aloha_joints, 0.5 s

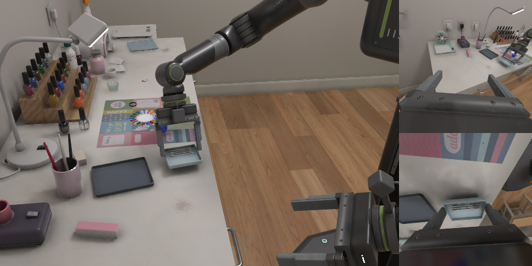R joints -8 52 86 78 -69 -72, 388 -473 40, 23 39 -89, -86 51 0, 93. L joints 24 -4 88 55 -75 124, 590 -12 204, 33 -86 -39, -93 -37 4, 110. Torso joints 758. Camera 1016 185 669, -62 -58 -54, -68 73 0
[0.427, -0.068, 1.536, 0.962, -1.315, 2.163, 1.00, -0.146, 0.906, 1.501, 1.370, -1.207, -1.248, 0.85, 0.758]

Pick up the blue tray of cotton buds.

[0.427, -0.068, 1.536, 0.961, -1.315, 2.163, 1.00, -0.154, 0.929, 1.522, 1.391, -1.205, -1.233, 0.82, 0.758]
